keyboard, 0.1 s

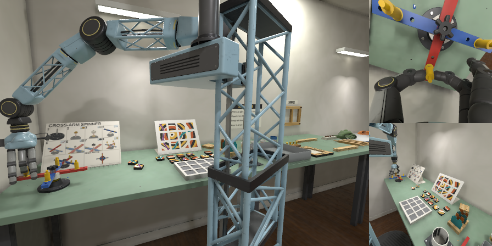R -702 301 705, 3 100 -3, 66 -4 -75, 11, tips 0 -20 157, 30 95 176, 0 15 160, -30 95 176. Base. Camera 392, 0 12 99, 100 0 0

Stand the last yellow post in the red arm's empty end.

> f1 x11
